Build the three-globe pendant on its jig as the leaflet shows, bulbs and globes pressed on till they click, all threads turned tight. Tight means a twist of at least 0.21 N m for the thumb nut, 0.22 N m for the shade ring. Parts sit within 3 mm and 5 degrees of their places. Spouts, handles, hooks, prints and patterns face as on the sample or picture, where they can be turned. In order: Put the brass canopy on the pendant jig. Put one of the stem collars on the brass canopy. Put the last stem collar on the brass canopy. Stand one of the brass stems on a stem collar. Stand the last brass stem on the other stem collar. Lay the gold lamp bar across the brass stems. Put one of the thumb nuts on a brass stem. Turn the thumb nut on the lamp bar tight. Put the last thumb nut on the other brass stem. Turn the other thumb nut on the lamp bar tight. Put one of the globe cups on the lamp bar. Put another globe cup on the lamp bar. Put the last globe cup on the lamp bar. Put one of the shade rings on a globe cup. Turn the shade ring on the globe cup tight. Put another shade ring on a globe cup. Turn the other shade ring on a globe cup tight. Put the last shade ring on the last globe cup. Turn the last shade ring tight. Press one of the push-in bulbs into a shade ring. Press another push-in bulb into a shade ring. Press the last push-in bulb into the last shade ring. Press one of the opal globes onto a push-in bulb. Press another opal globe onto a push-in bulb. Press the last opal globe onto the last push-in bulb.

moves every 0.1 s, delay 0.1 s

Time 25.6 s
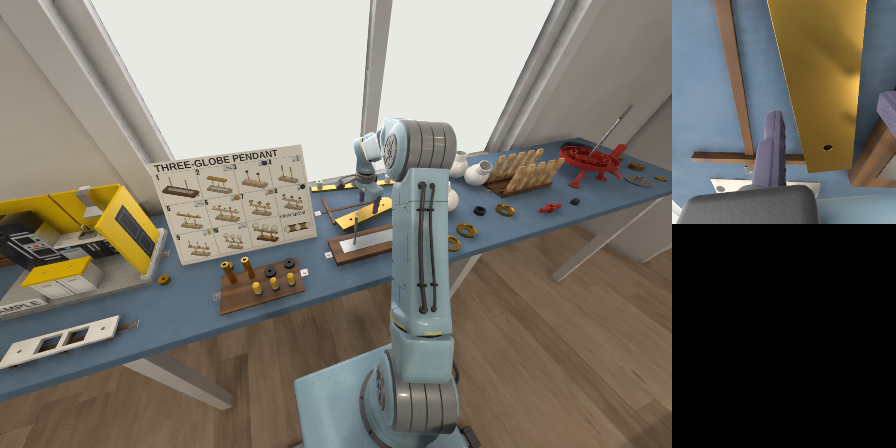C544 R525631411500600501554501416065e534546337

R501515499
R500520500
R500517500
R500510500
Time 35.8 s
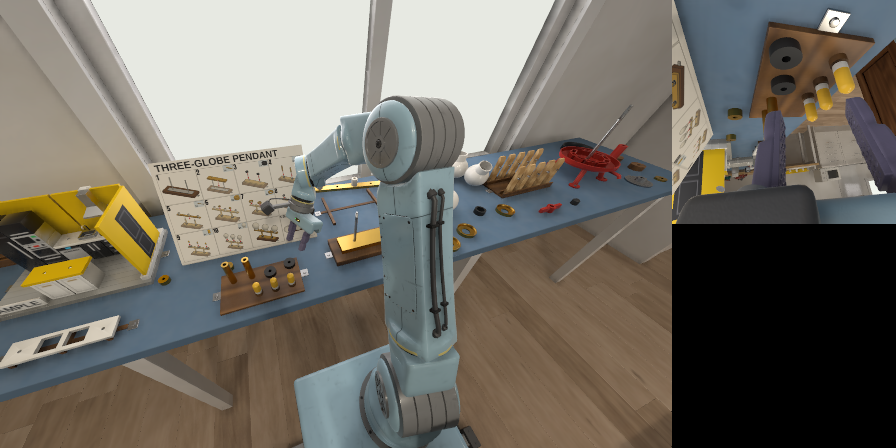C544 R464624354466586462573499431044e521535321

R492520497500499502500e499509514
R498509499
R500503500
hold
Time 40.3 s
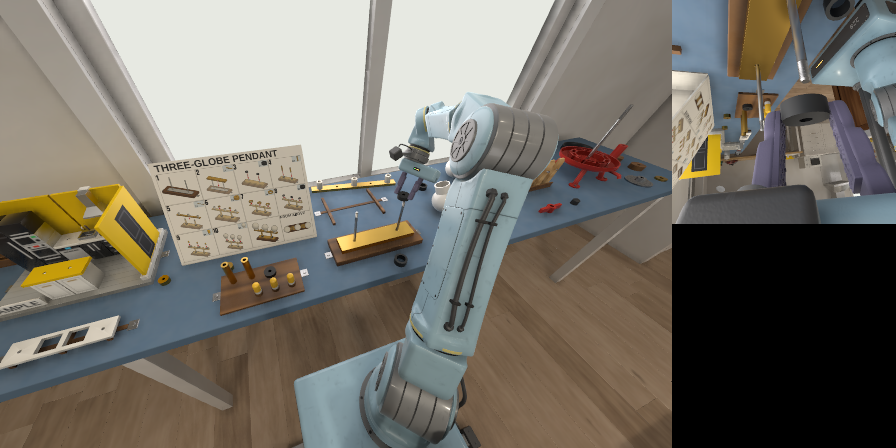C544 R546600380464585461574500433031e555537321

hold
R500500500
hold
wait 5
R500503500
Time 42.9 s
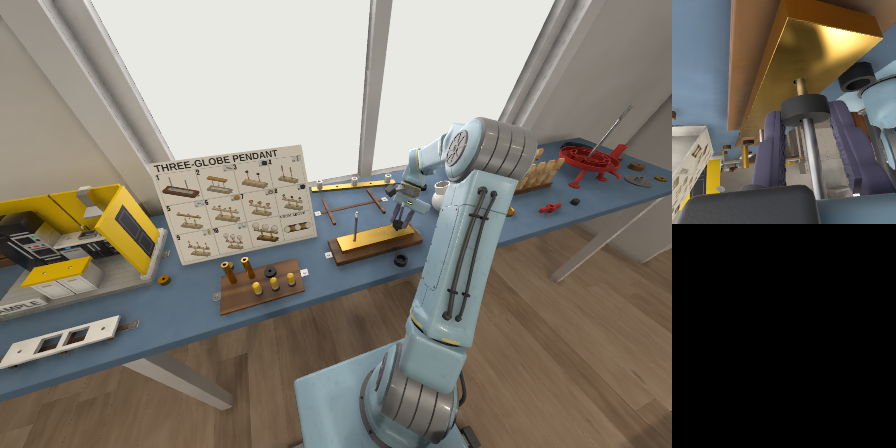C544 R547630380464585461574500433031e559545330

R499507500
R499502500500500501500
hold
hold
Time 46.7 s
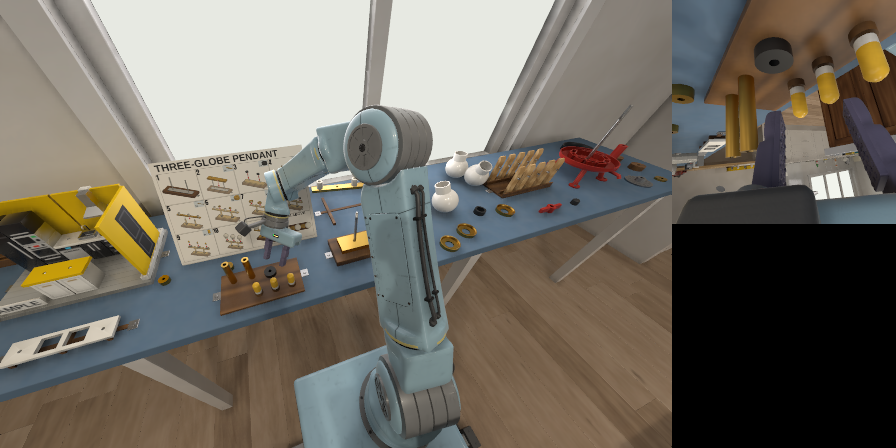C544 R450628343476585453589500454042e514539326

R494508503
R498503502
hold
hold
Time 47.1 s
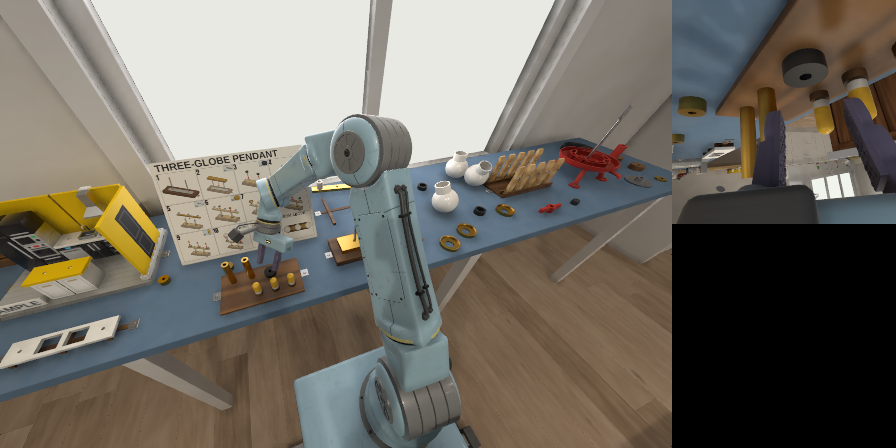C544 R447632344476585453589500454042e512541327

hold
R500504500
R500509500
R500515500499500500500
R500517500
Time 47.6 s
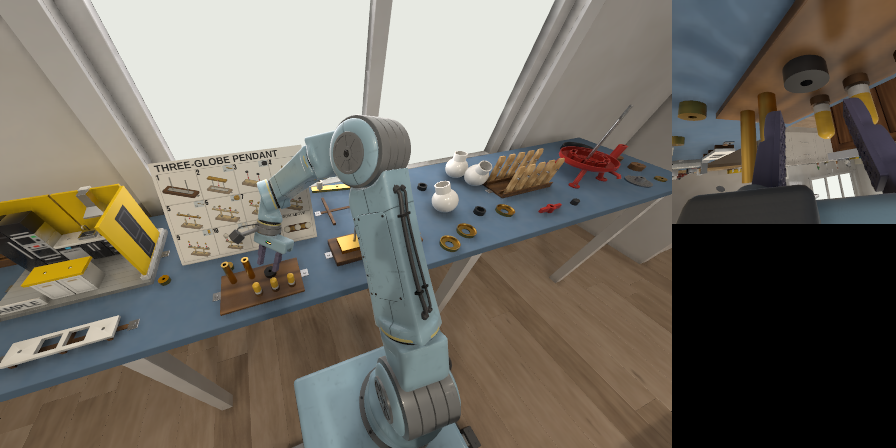C544 R447634344476585453589500454042e512542329

R500515500
R501510500
R502505499
R502501499
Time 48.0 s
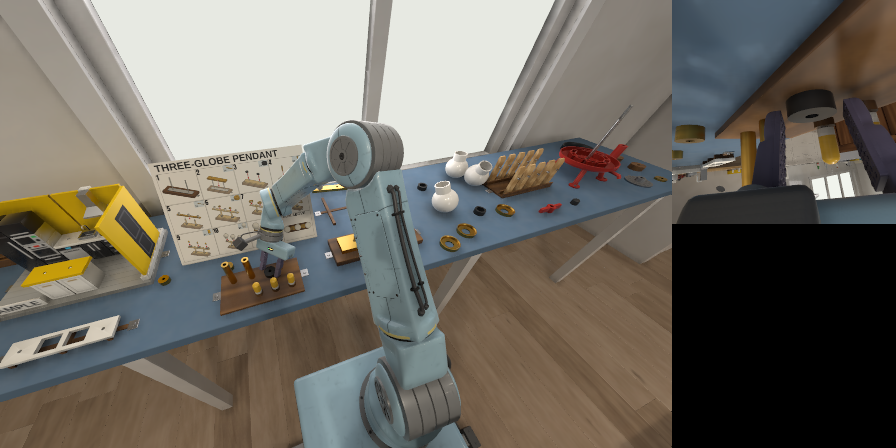C544 R447640344476585453589500454042e511544331

R502500499
hold
hold
R500499500500500500472
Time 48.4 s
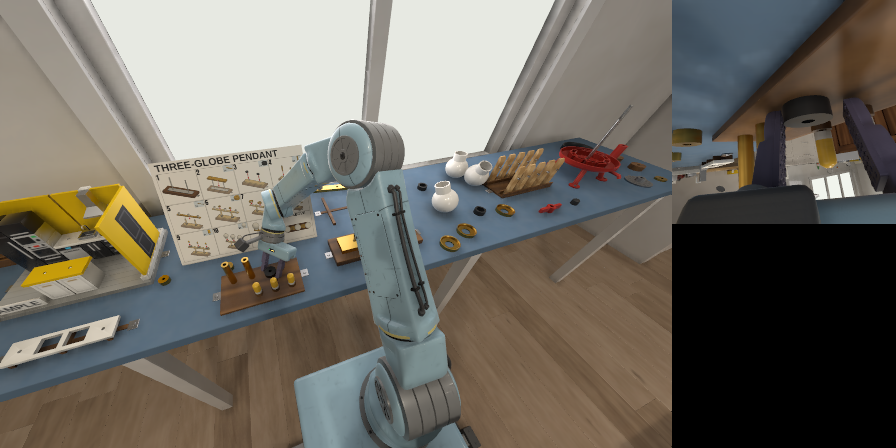C544 R448640343476585453589500454042e511544331

hold
hold
hold
hold
hold
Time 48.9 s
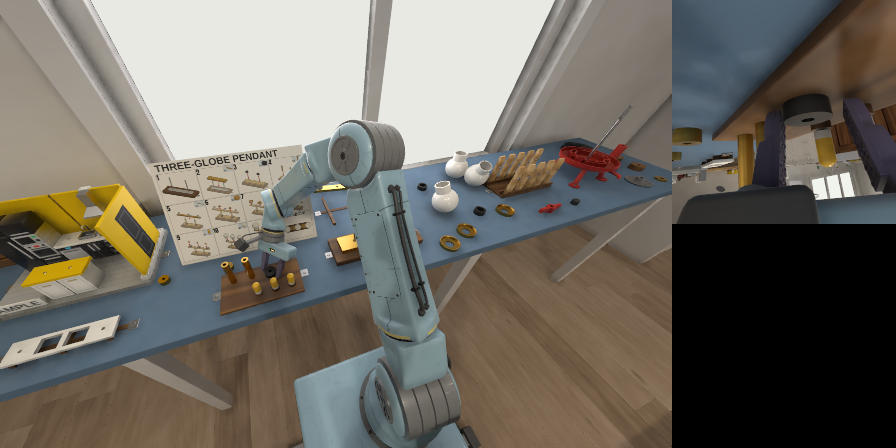C544 R448640343476585453589500454041e511544331

hold
hold
hold
hold
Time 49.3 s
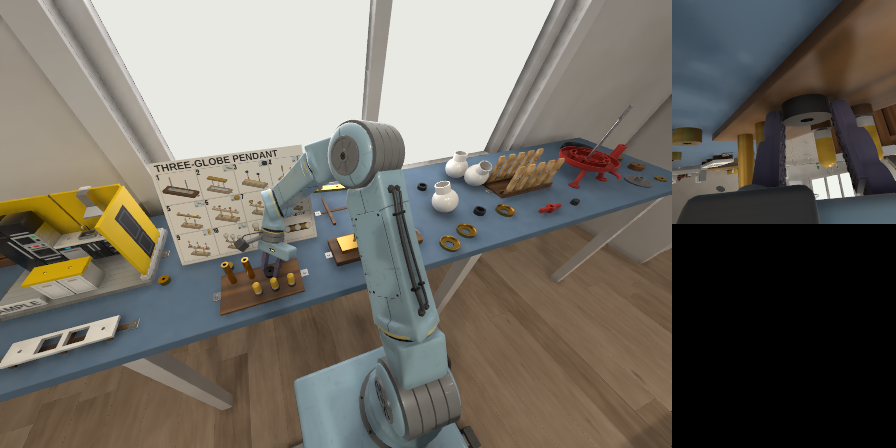C544 R448640343476585453589500454033e511544331

hold
hold
R502495503
R505487507
R515476511500502500500
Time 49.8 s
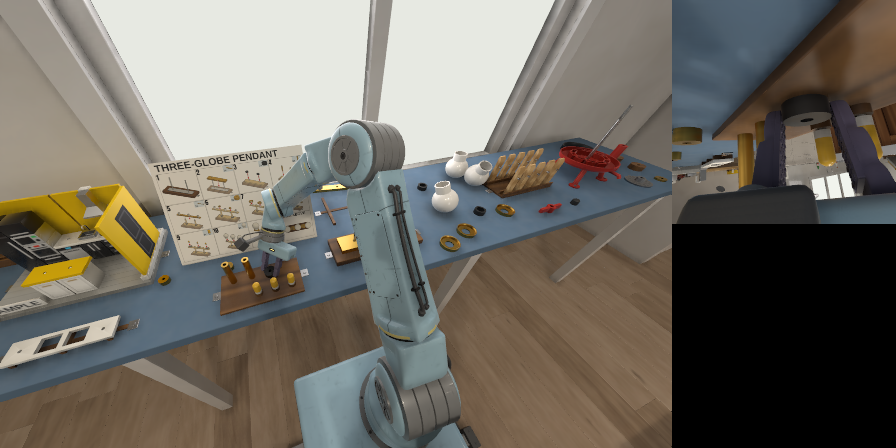C544 R449638344476585453589500454033e512543330

R525468513500503500500
R535463515500505500500e529482481
R540461517500506500500e530482479
R545461518500507500500
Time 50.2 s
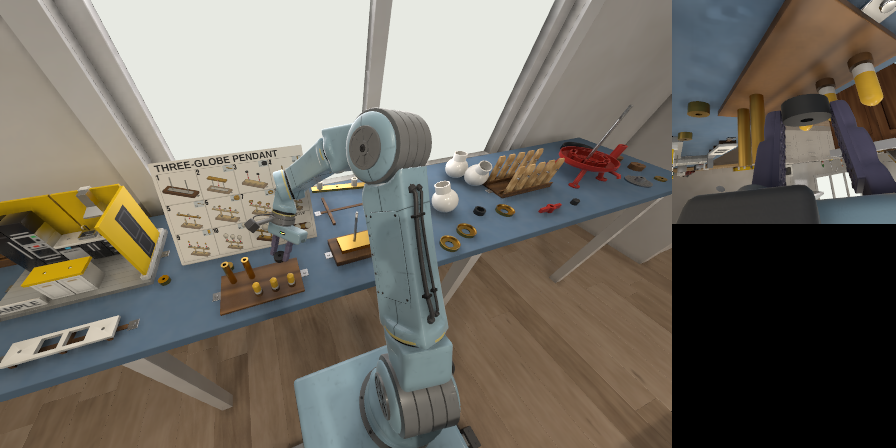C544 R461624350473585455586500449033e523535322

R546463518500507500500
R548467518500507500500
R550470519500507500500
R551473519499507500500
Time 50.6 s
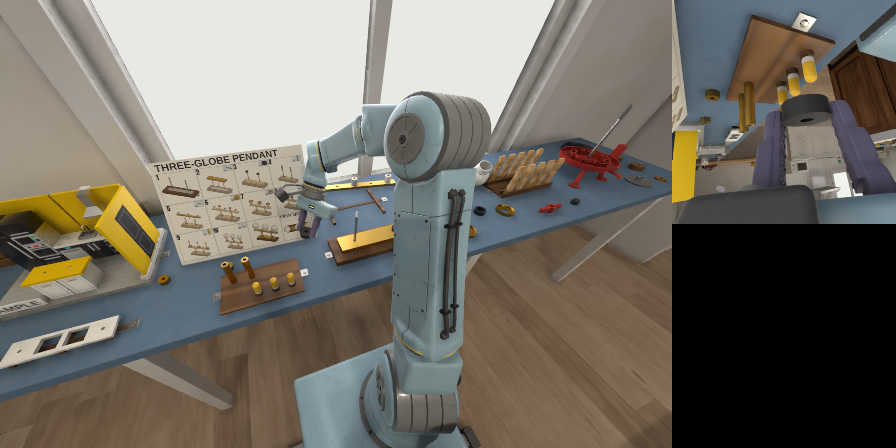C544 R481608358468585458580501440033e533529313

R552477520499506500500
R550484519500505500500
R546491517500503500500
R533500512
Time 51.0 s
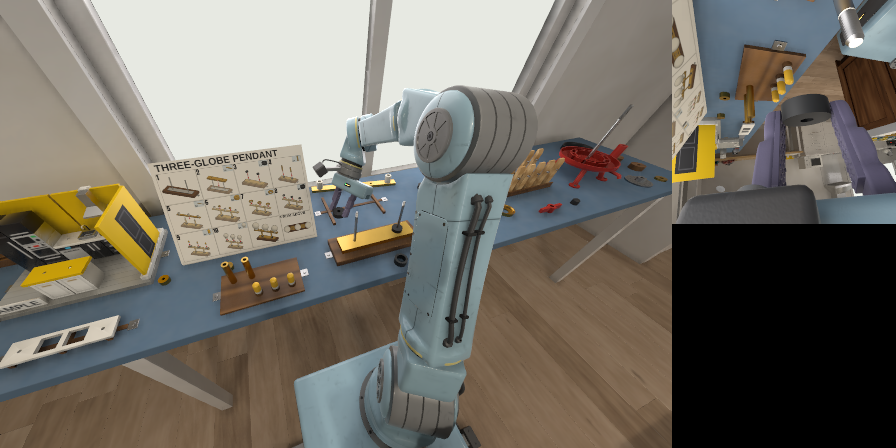C544 R503599366464585461574501433033e540529311

R519506507
R508505503
hold
R499500500
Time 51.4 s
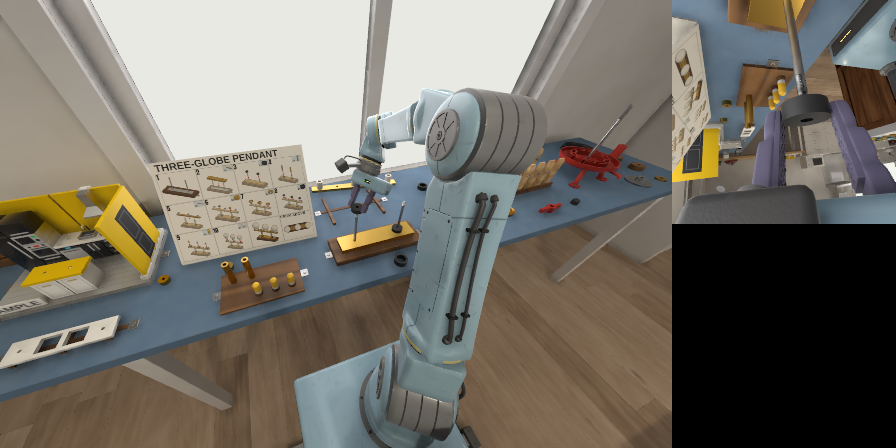C544 R511600369464585461574501433033e542530313

hold
hold
hold
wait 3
R500503500
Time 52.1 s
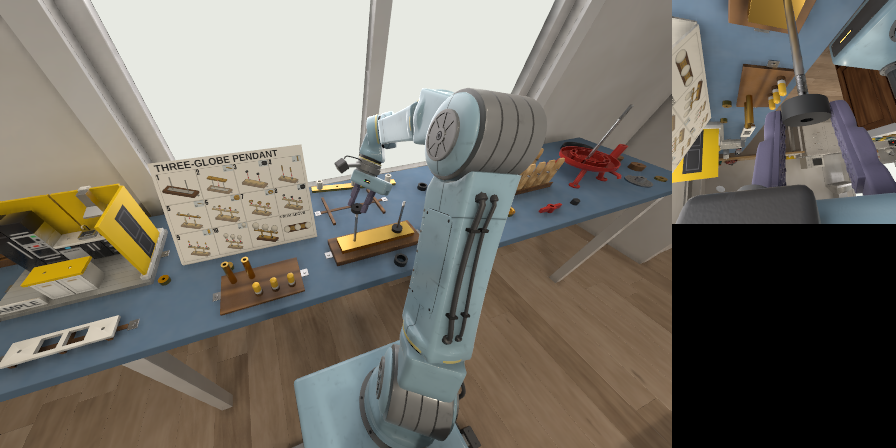C544 R511600368464585461574500433033e542530313

R500507500
R500510500
R500512500
R500512500
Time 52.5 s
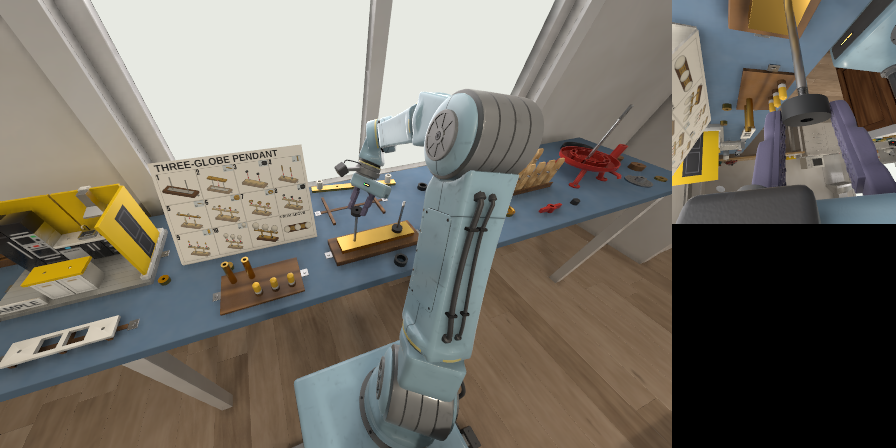C544 R511604368464585461574500433033e542530314

R500510500
R501506500
hold
R500500500
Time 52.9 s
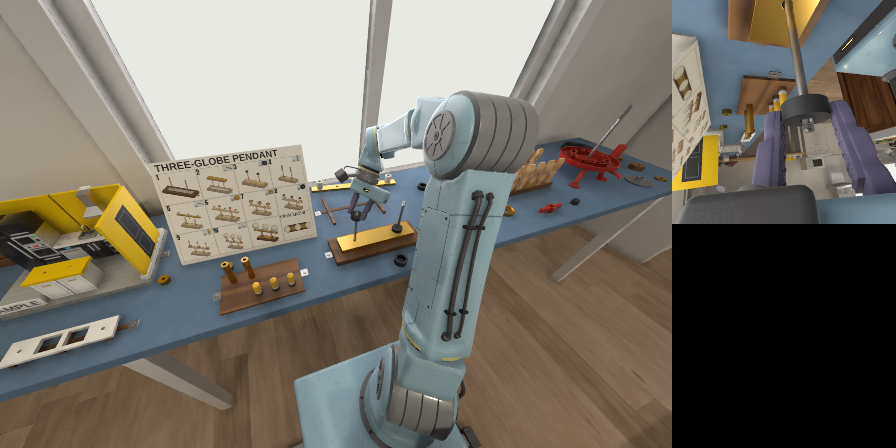C544 R511607368464585461574500433033e542531315

hold
R500500500
R500505500
R500513500e504503506
R500525500e505506510
R500535500e504509515
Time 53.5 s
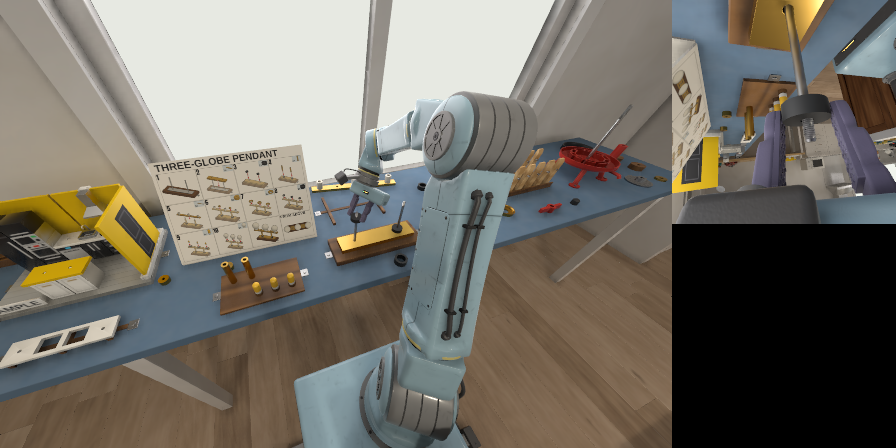C544 R511611368464585461574500433033e543532318

R499540500
R500539500
R500530500
R500520500
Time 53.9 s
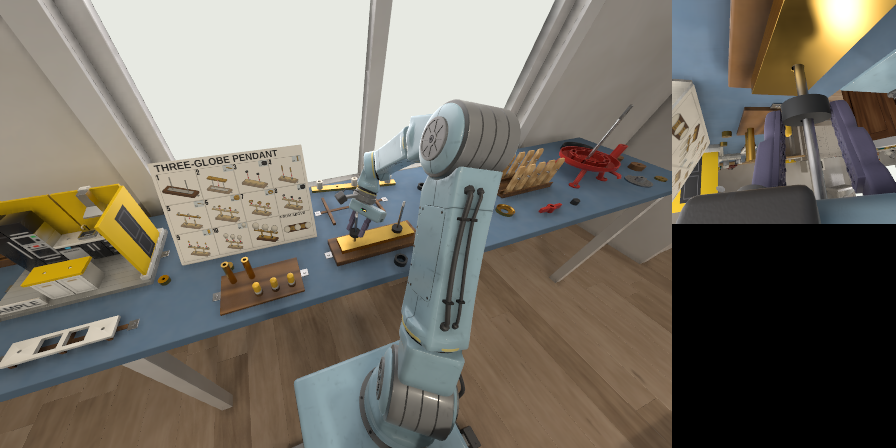C544 R511628368464584460574500433033e544537325

R500509500
R500503500
hold
hold
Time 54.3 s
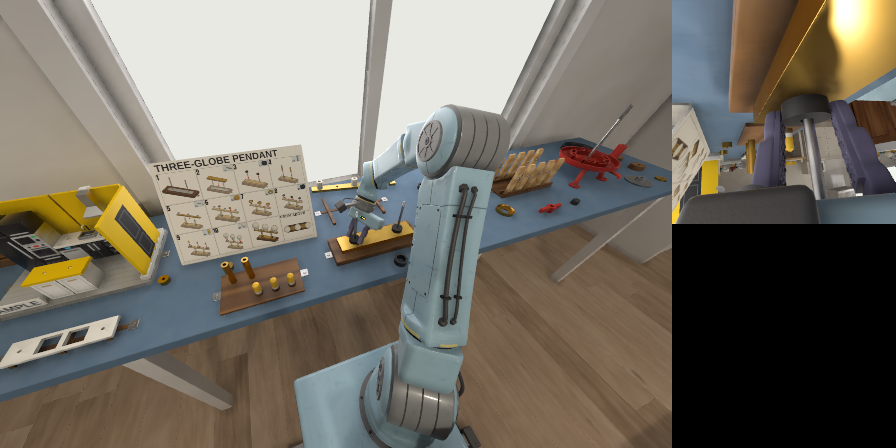C544 R511632368464585461574500433033e544538326

R500500500500500500510
hold
hold
hold
hold
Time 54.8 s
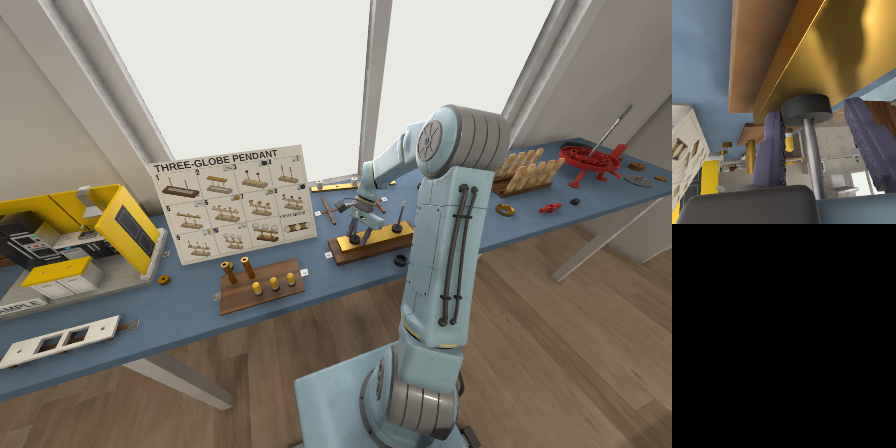C544 R511632368464585461574500433043e544538326

R499500501
R497500502
R497500502
hold
hold
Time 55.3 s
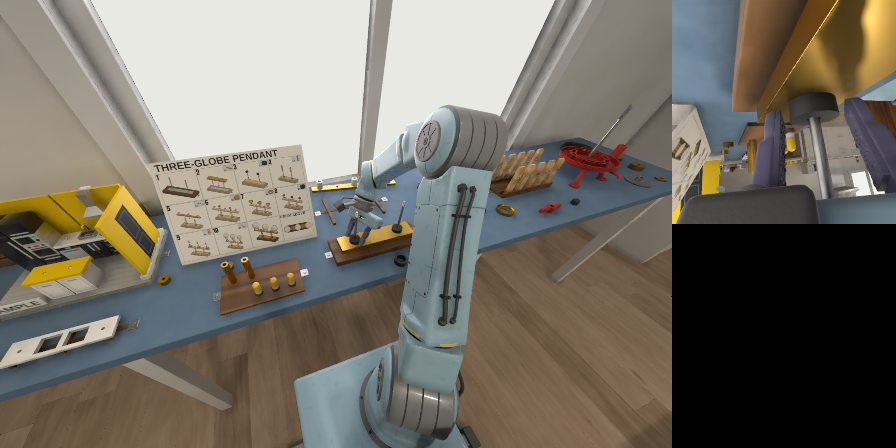C544 R510632369464585461574500433043e544538327

R500498500
R500492500
R500482500
R500469499500499500500
R498459495501498500500
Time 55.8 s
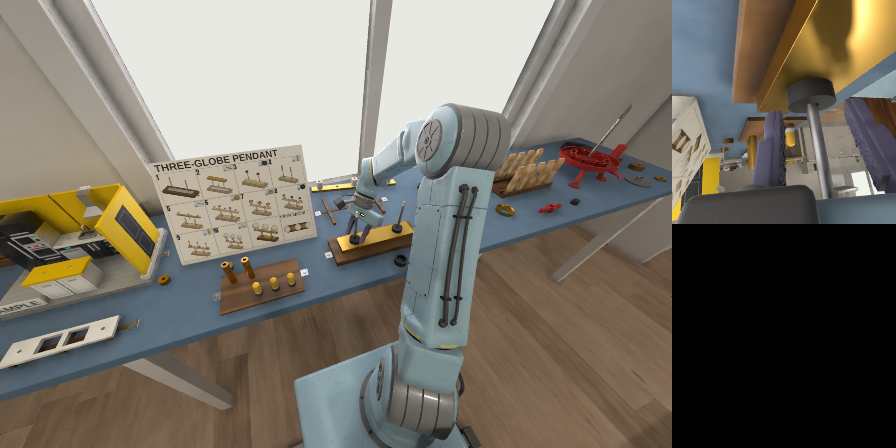C544 R510626369464585460574500433043e543536323

R489461483502495500500
R476469470502492499500
R462480463503490498500
R452489463503488498500
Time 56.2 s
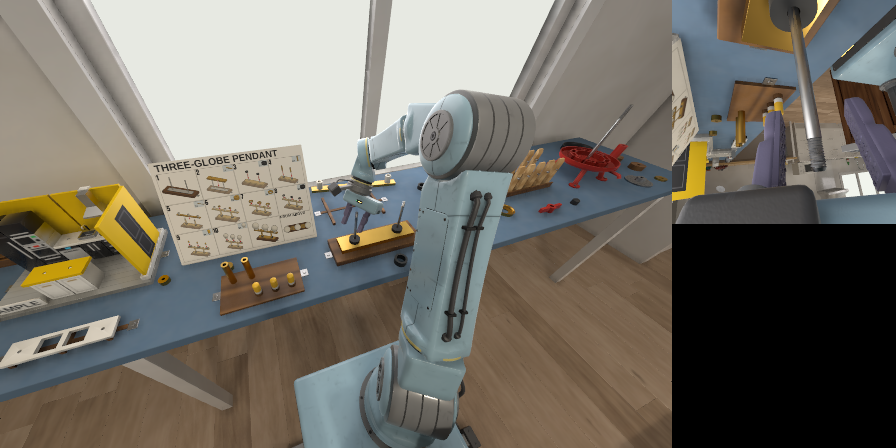C544 R503611360469586460580501440043e537528310

R445495467503486499500
R442499472503485499484e481499499
R440502477503486498500e480504509
R438503481503486498500
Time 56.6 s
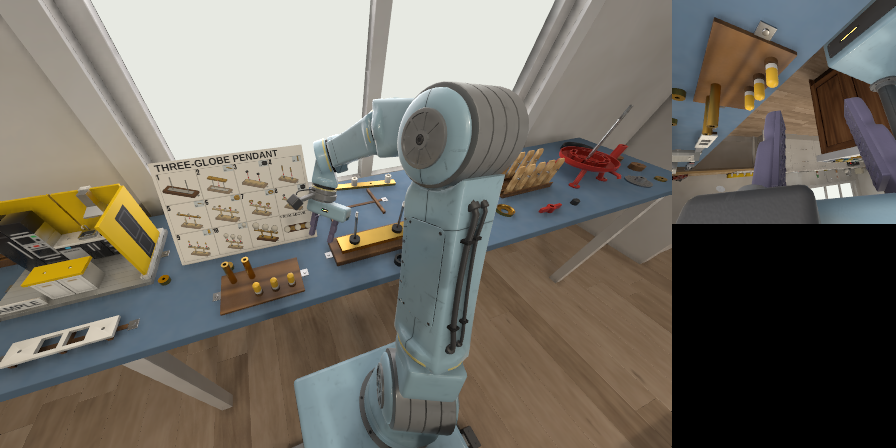C544 R479609347479589459591502458035e528527308

R436504484502487499500
R438505487501489499500
R440508491501491499500
R446509493501494500500
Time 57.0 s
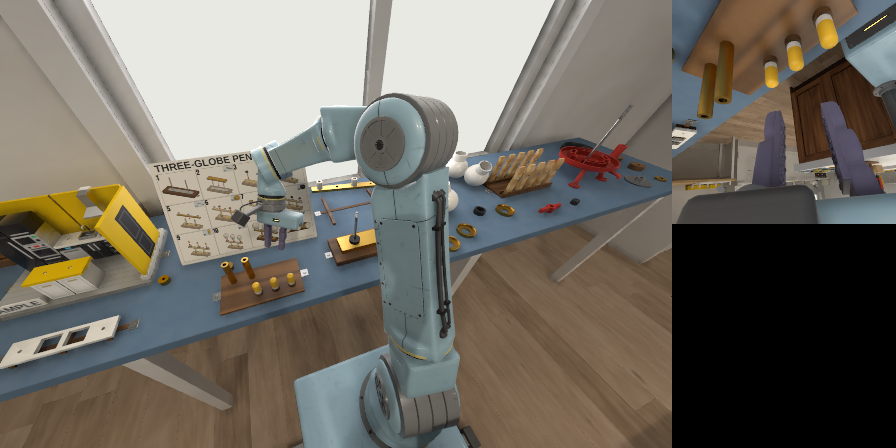C544 R451611340490590458597500475027e514534317

R461509496
R477508499
R491505501
R498502501
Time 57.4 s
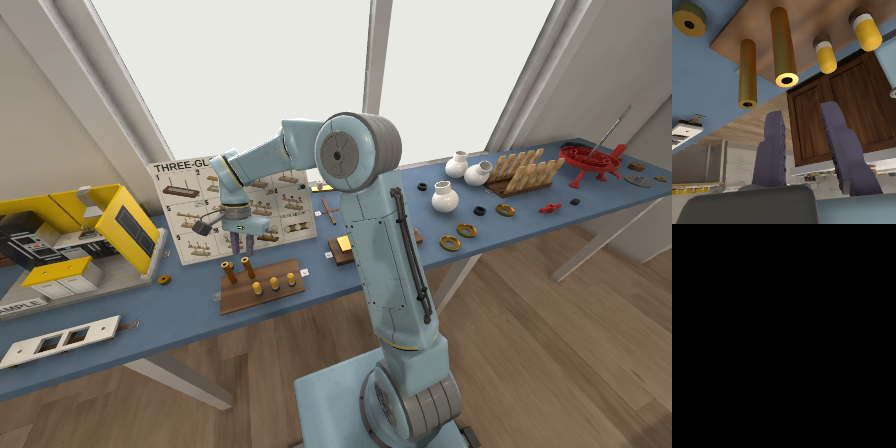C544 R436615339491591459598500479027e506539321

hold
hold
hold
R500504500
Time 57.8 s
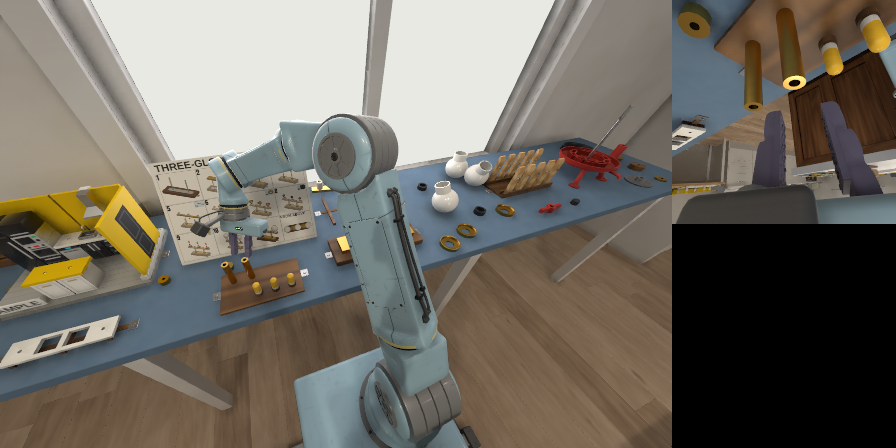C544 R436615339491591459598500479027e506538322

R499509501
R499517501
R500521500
R500518499
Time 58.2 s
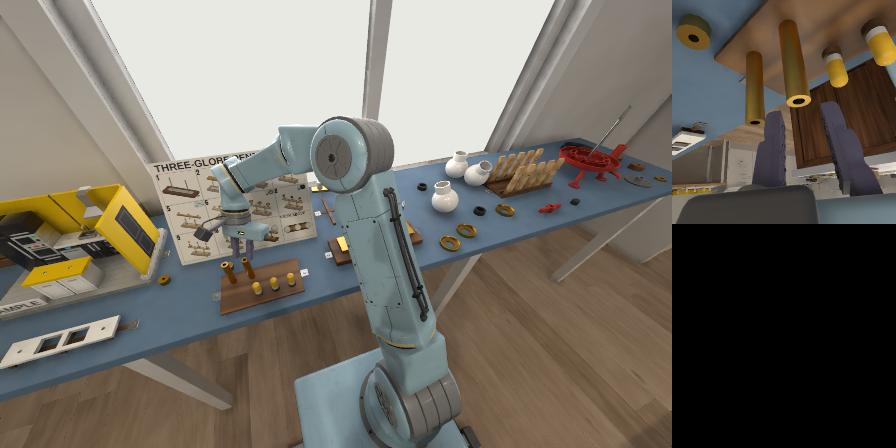C544 R436622339491591459598500479027e505540324

R500512500e500505507
R502506500
R503502500
R502500499
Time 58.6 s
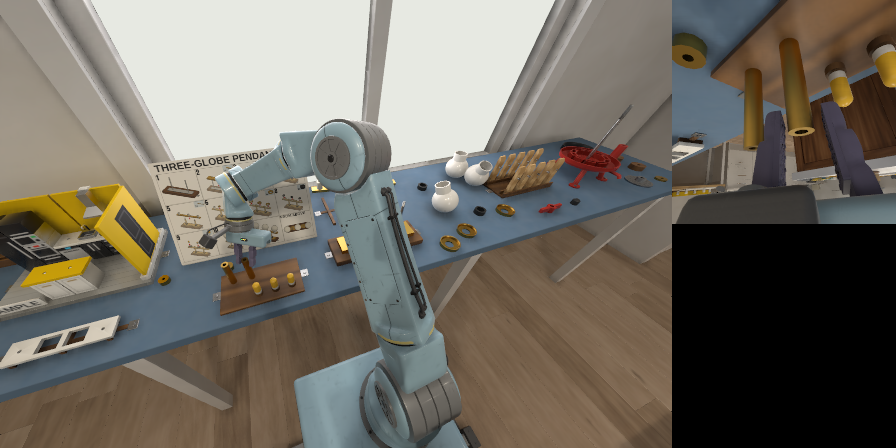C544 R437625339491591459598500479027e505541325

hold
hold
R500499500500500500473
hold
R500500500
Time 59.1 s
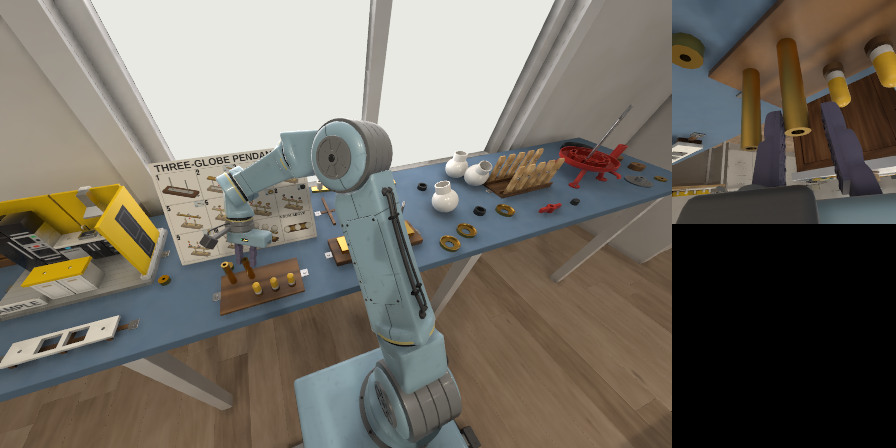C544 R437625339491591459598500479019e505541325

hold
hold
hold
hold
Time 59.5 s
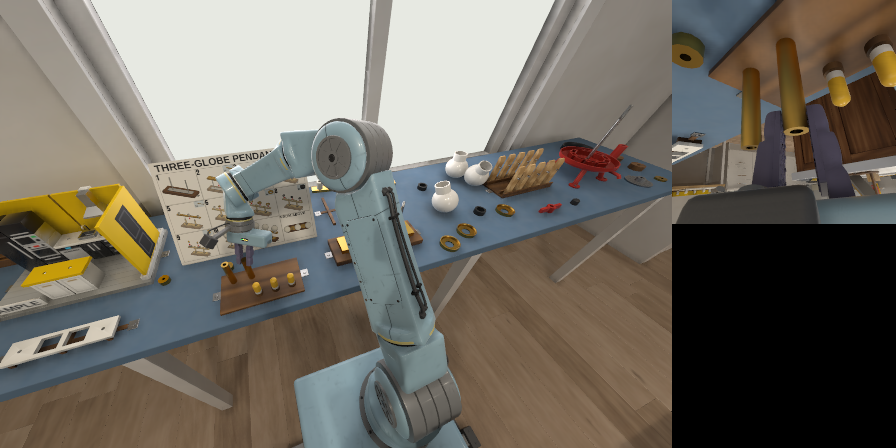C544 R437625339491591459598500479016e505541325

hold
R500493500
R501484500
R505472502500501500500
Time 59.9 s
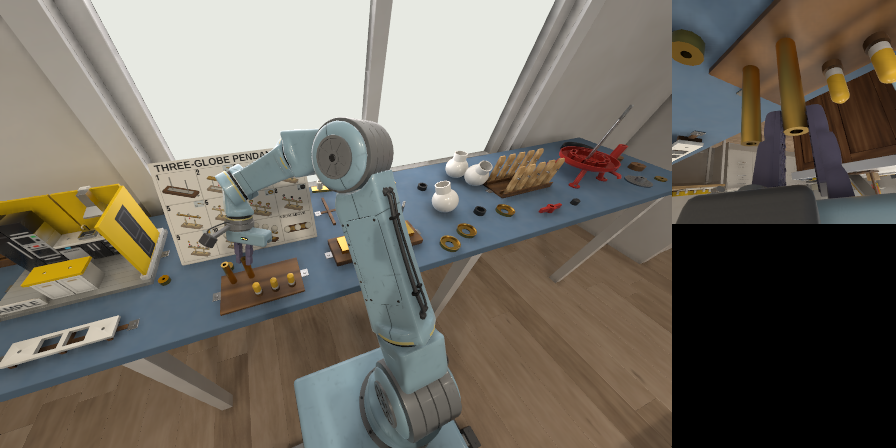C544 R437621339491591459598500479016e506540324

R512464505500504500500
R527460510501507499500
R539461514501509499500
R547466518501510500500
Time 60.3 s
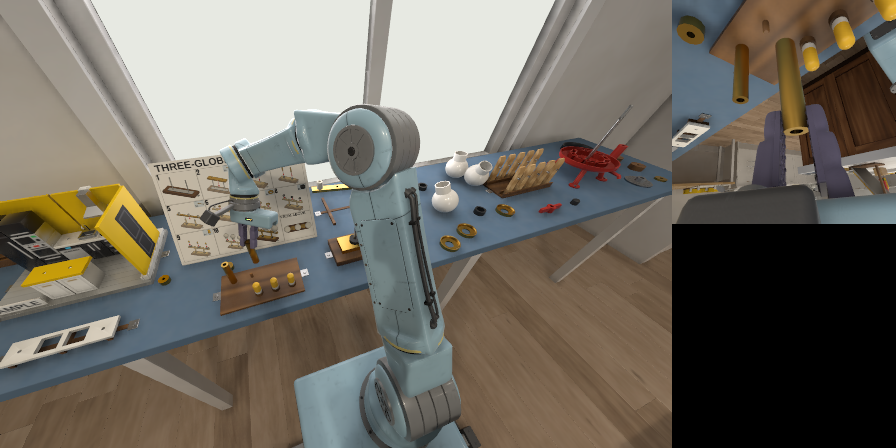C544 R448605343488591461595500470016e515532315

R551470519501511500500
R553474519501513499500
R554477520500514499500
R554480521500514500500
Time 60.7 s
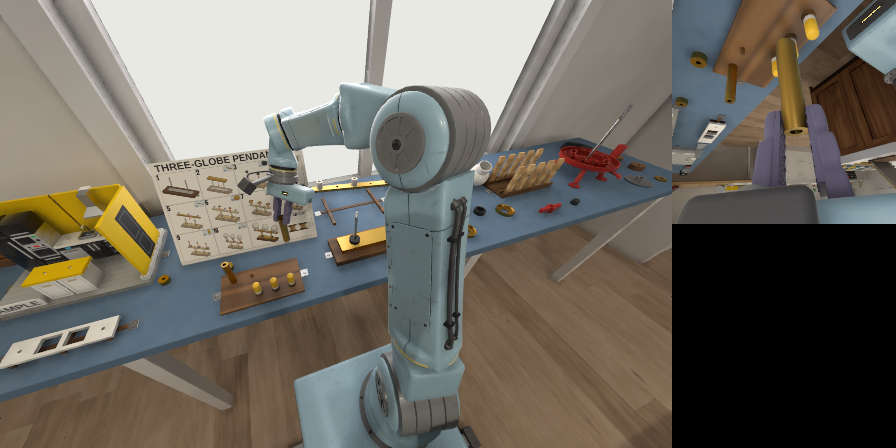C544 R470593351481592465588500452016e526526305

R555482521500514500500
R556484521500514500500
R557486522500514500500
R557488522499514500500
